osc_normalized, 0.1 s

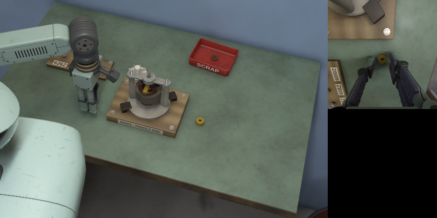R 611 -97 42, 0 0 -100, -98 21 0, 33. Base. Camera -308 -344 1166, 63 3 -78, 8 -100 3

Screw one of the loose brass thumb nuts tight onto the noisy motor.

[-0.001, 0.002, -0.028, 0.000, 0.000, 0.000, 0.46, 0.000, 0.000, 0.000]
